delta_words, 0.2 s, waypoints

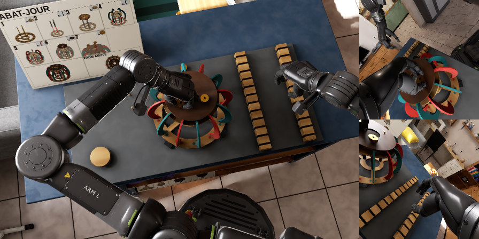R 309 955 363, 0 100 0, -53 0 85, 36, tips 15 22 124, 23 72 125, 6 72 125, -10 40 66, -21 39 60. L -6 958 317, 0 100 0, -99 0 13, 17, tips 16 -31 124, 24 -63 125, 6 -63 125, -10 -42 58, -21 -41 52. Base. Camera 1165, -1 96 27, 100 1 0

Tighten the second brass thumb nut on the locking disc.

R right 0 open 1t500500501i500500501m500501500r500500500l500500500 L right 2 cw 28 close 15t499493498i499502500m500502499r500500500l500500500
